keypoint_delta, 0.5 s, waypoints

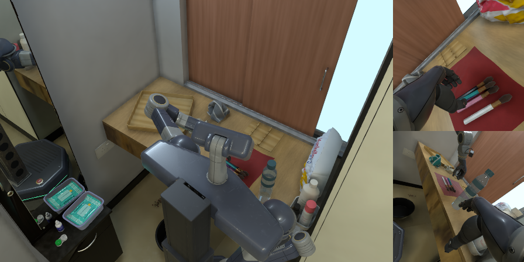R 314 1333 743, -6 95 30, -19 -31 93, 96, tips 15 -12 123, 21 106 124, 4 106 125, -13 107 122, -28 104 102. L 165 1345 1133, -3 100 -6, -68 -7 -73, 40, tips 15 -19 124, 21 -74 125, 4 -74 125, -12 -75 122, -28 -77 109. Base. Camera 2235, -1 72 70, 100 1 0

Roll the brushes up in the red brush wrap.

R500500500500500500500500500 L525500501498500496504501502t500500500i500500500m500501500r500500500l500500500 B483516500
